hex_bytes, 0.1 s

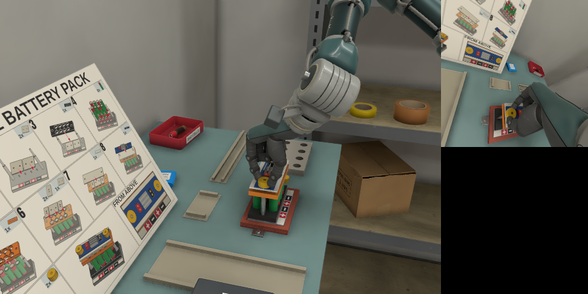R 82 413 720, 0 100 0, -68 -1 74, 8, tips 15 30 124, 15 62 125, 6 45 63, -10 43 55, -22 42 51. Base. Camera 517, 0 44 90, 100 0 0

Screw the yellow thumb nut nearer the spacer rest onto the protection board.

7FB7F78087F7804968FFF800800800800800800800800800800800800800800800800800800
